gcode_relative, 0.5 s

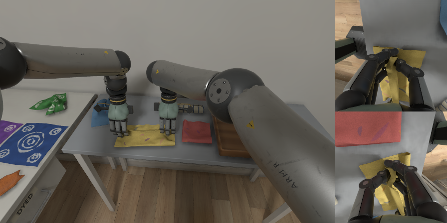R 608 48 30, -21 0 -98, -98 1 21, 0, tips 0 -8 145, 23 -6 144, 0 7 149, -23 -5 144. L 581 238 32, -21 1 -98, 98 0 -21, 0, tips 0 9 145, 23 7 144, 0 -6 148, -23 6 143. Base. Camera 140 9 551, 75 7 -66, 9 -100 0

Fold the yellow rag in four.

T1 G91 G1 X3.6 Y-0.7 Z-1.5 A0.0 B-0.4 C-0.5 S0.4
T2 G91 G1 X12.6 Y0.8 Z-2.8 A-0.2 B0.2 C-0.2 S0.0
